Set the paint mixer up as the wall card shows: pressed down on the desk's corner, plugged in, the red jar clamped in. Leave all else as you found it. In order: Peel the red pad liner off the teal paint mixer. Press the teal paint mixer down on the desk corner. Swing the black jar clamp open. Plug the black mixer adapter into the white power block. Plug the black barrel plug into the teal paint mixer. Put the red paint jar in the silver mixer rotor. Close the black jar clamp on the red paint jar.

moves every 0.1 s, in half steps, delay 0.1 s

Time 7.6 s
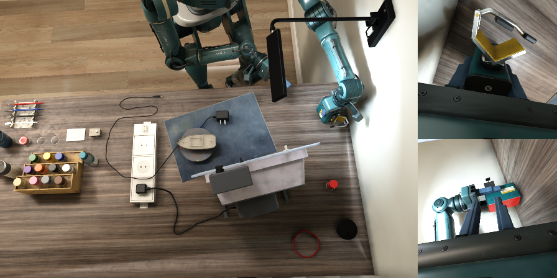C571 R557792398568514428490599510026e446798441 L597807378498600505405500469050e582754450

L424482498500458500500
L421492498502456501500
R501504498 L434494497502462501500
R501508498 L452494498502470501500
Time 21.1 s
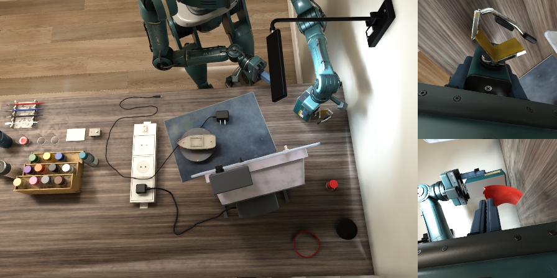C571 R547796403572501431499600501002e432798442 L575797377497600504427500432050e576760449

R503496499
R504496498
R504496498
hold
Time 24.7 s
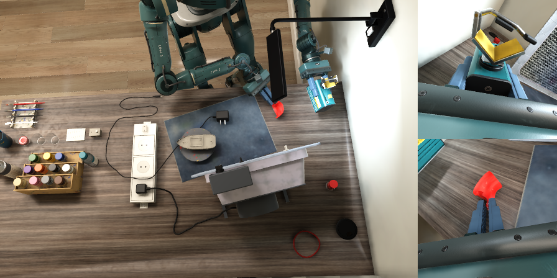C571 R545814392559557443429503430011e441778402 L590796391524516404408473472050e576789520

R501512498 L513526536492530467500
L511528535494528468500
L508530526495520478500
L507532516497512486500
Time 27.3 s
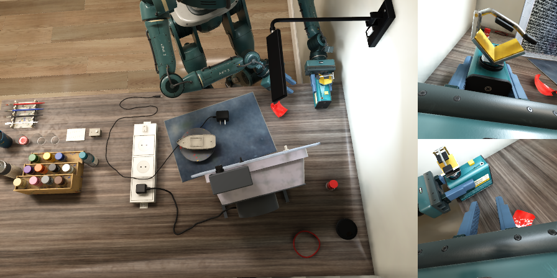C571 R565795401579556476471500404030e449765392 L592808400502506400400500498050e577787528

R565472528499454497500
R546480521501466498500
R524488510500482500500
Re507494500
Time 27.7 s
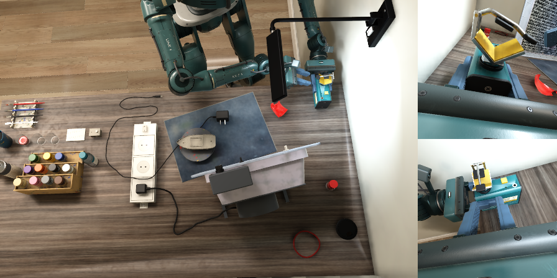C571 R578790407584555501501500400030e460750386 L593808400502506400400500498050e577787528

hold
hold
L500500500
L498504499
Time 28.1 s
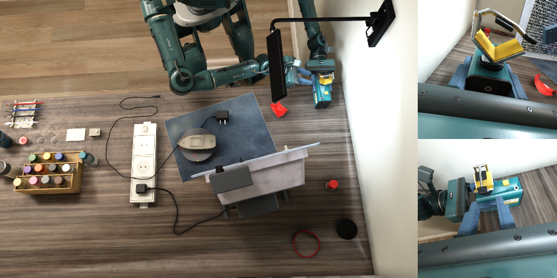C571 R578789407583555501502500400030e461750386 L593808400502506400400500498050e577787528

L496510500498498499500
L496514500
L499518502
L502522501
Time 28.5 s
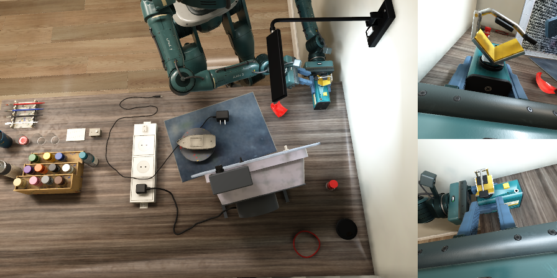C571 R578789407583555501501500400030e461750386 L592810400503505400400500497050e574789527

L502528501
L502534501
L503540502
L503544502
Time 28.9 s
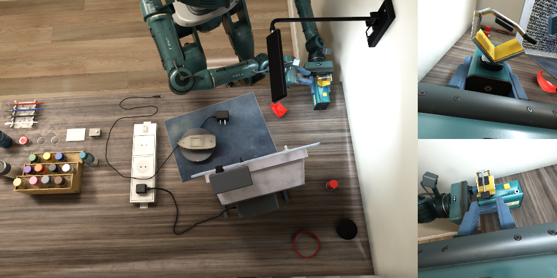C571 R578789407584555501501500400030e461750386 L592810400503505400400502497050e574789526

hold
L502546504
hold
hold
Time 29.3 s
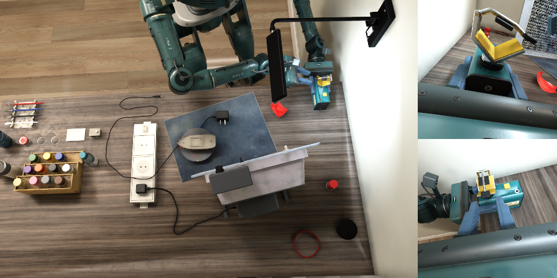C571 R578789407584555501501500400030e461750386 L592810400503504400400502497050e573790526

hold
hold
L503548502
hold
hold
R505504496 L502546504
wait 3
R520514503501506498500 L503548502
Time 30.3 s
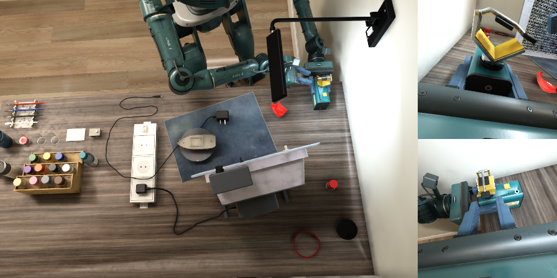C571 R578789407584555501501500400030e461750386 L592810400503503400400502497050e572790526

R535524505501512498500 L503550502
R540528504 L503552502
R537526497
R524518496
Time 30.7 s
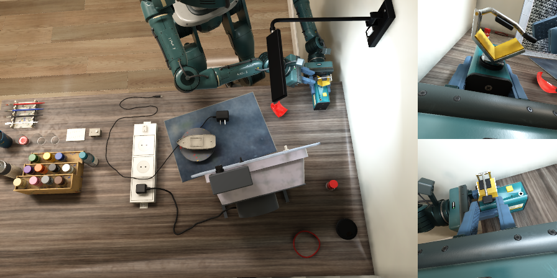C571 R583792408584554497496500400030e465755390 L592810400503503400400502497050e572790526

hold
hold
hold
R505506496
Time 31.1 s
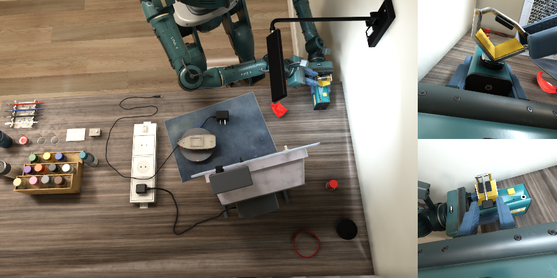C571 R586794408584554497496500400030e468755392 L592810400503502400400502497050e572790525

R505506496502500501470
hold
hold
hold
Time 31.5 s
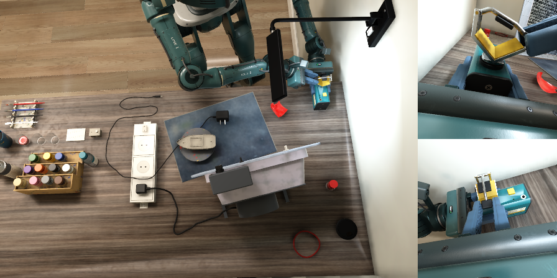C571 R586794408584554497496500400019e468755392 L592810400503502400400502497050e572790525

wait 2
R504502498
R502494497499500497500
R502484497500500496500
R505468496500498488500
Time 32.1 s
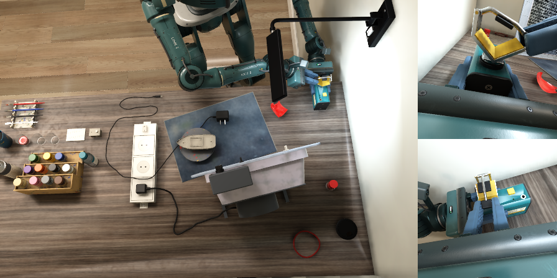C571 R586794408584554497496500400017e468755392 L592810400503502400400502497050e571790526

R508452495501496484500
R515440495498496480500
R522440495499496478500 L502552504
R531446496500498477500
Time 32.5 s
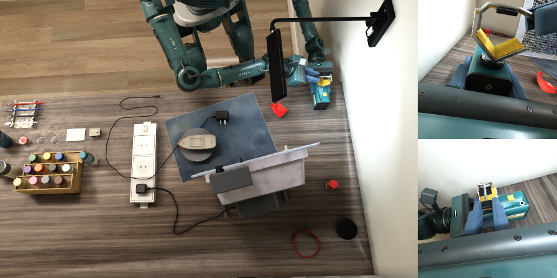C571 R586788408587549498498500400018e466754390 L592810400503502400400502497050e571790526

R538450495499498478500
R543460496500498481500
R547470496500498481500
R549480497502498482500
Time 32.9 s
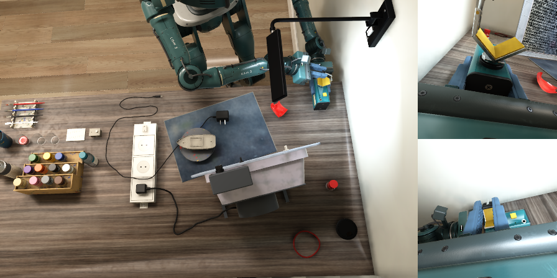C571 R592780408592538500500500400018e468754391 L592810400503502400400502497050e571790525

R549490497502498485500
R547500496500498488500
R544506497501500491500
R535510496
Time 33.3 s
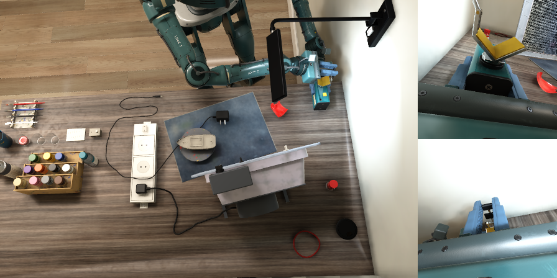C571 R601777408596529502502500400017e474755395 L591810400503502400400502497050e571790525

R526510495
R517508496500500500500 L502540504
L502528504
L502514504
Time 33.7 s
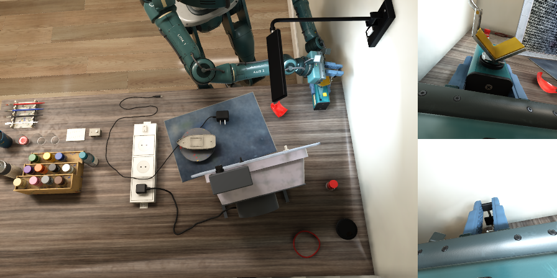C571 R605778408596528501501500400017e478755398 L592810400503502400400502497050e571790525

L501502503
L501500503
hold
hold
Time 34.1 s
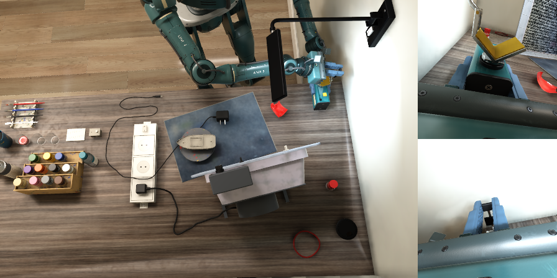C571 R605778408596528501501500400017e478755398 L592810400503503400400502497050e572790526

L501496503
L501492503
hold
hold
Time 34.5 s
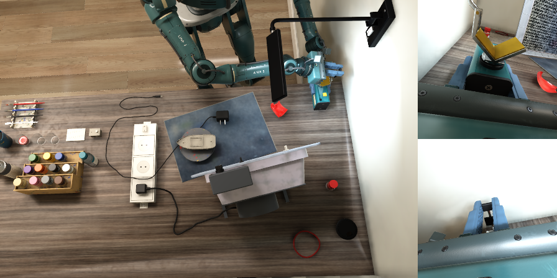C571 R605778408596528501501501400017e478755398 L592811400503504400400501497050e573790526

R500500500 L500498500500500500500
hold
hold
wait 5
R500500500500500500540 L500500500500500500518
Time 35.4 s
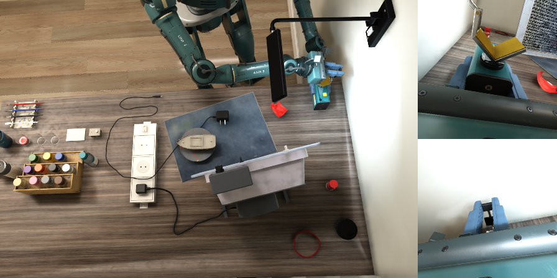C571 R605778408596528501501501400017e478755398 L592811400503504400400502497050e573790526

R500500500500500500540
R500500500500500500540
R499502502500500500540
R499500502500500500539
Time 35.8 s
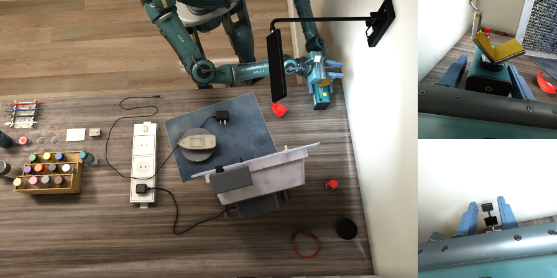C571 R605778408596528501501501400039e478755398 L592810400503504400400502497068e573789526

R500500500
hold
hold
hold
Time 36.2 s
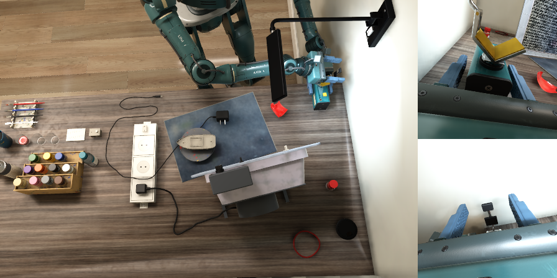C571 R605778408596528501501501400074e478756398 L592810400503504400400502497068e573790526

hold
R496500500 L500498504
R478496498 L499494516503500502500
R458494493501502498500 L500490531
R432494481502512489500 L498490546
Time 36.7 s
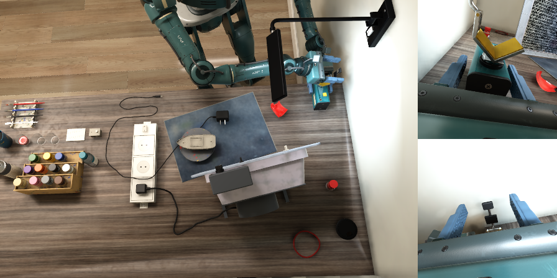C571 R603777408596528501501501400074e476756397 L592810402503505400400501497068e574789528

R411494469503524480500 L497494554499500502500
R402500456504536474500e395622560 L497494554
R401506451508542472500e403620593 L498494553500498500500
R394516451518546478500e412606612 L496494552503490499500
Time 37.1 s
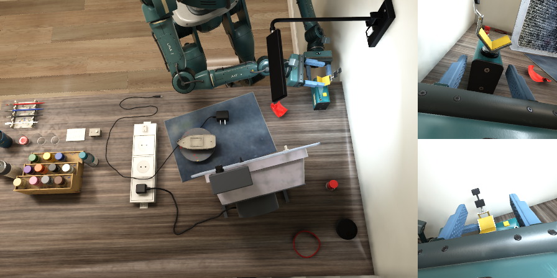C571 R585776402598516486485504401074e457775402 L592808413503506400400500497068e572785539

R387524454529550487500e422582614 L494492548506480499500
R385528462541550495500e434556603 L492490535508466498500
R386534467548548502500e445536586 L492488524512456496500
R388538473552546507500e456524571 L486482510518454494500
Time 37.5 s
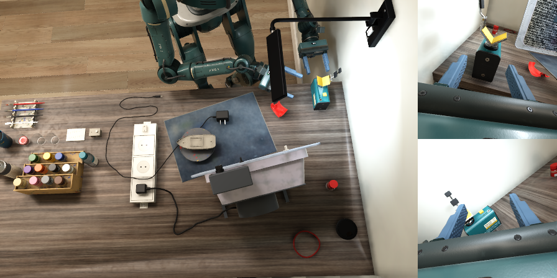C571 R561781392588513455453526416074e439793425 L591807423519510402402501482068e561784548

R389540481553544509500e465518561 L477474495519458493500
R392540488549542516500e473512551 L469468474518474490500
R394540493541540521500 L465464455519494488500
R398540501532536524500 L463462446520506491500
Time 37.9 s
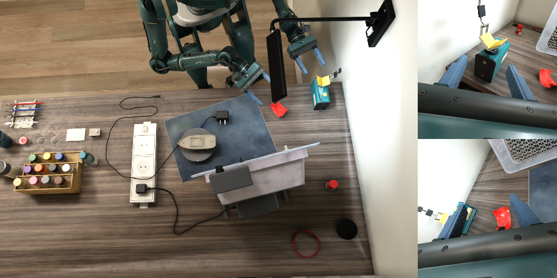C571 R536789388568539438428548450074e430797438 L586801422547520414411512455068e544790544

R403538506523534531500 L464462447520510498500
R407534510515530537500 L469462455521512508500
R411532515507526542500 L474460463523512516500
R413530519501522543500 L479458473524510526500
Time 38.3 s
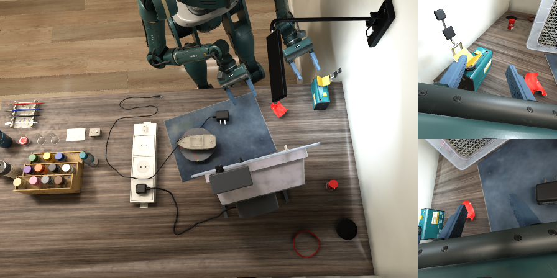C571 R516796389544561434411539476074e427798444 L579793412543530415410520461068e558793531

R416528521499520544500e493502519 L481458481524508534500
R430522518499516539500 L484464488520508529500
R449516513501512529500 L488474493515506521500
R472510506499506516500 L495486497509502512500
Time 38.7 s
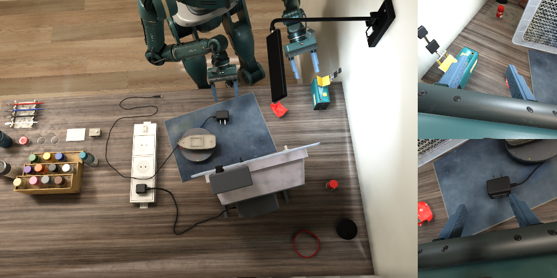C571 R496803393509571430400507493074e425798448 L574782406527553420404505471068e569794514

hold
hold
R502500501
hold
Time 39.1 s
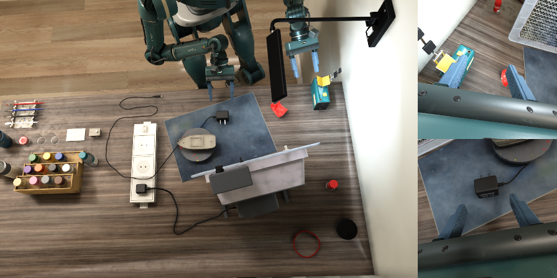C571 R493804394502571429400500496074e425798448 L573781406523557421404501472068e570793510

hold
R501516484500502500500
R501534468
R503538462500502500500
R503538464501504498500
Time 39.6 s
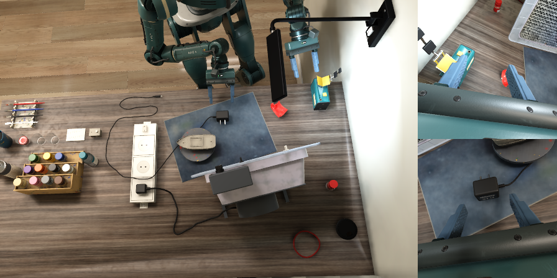C571 R493808391502571429400499497074e424798447 L573781406523557421404501472068e570793510

R502538466
R501534468500502500500
R501520479
hold
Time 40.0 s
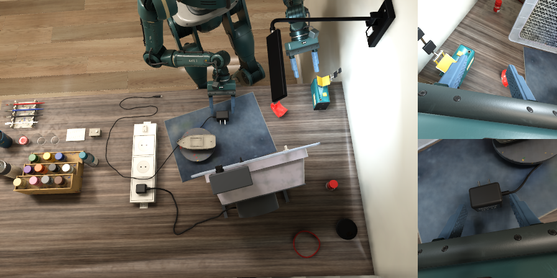C571 R493816383500571430400500500074e424797444 L573781406523557421404501472068e570793510

hold
hold
R500500500500500500460
R500500500500500500460
